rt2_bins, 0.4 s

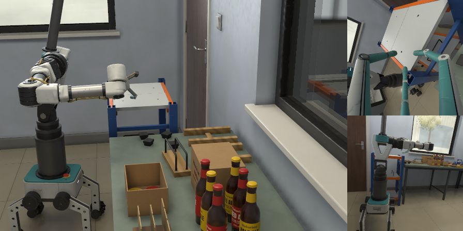R 486 -275 962, -1 83 -55, 2 -55 -83, 52, tips 0 -32 199, 28 16 199, -28 16 199. Base. Camera 810 -2408 1620, -4 94 -34, 100 4 -1

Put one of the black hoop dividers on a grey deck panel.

0 144 100 122 123 128 103 219 128 140 125 114 120 124 142 120 124 128 128 128
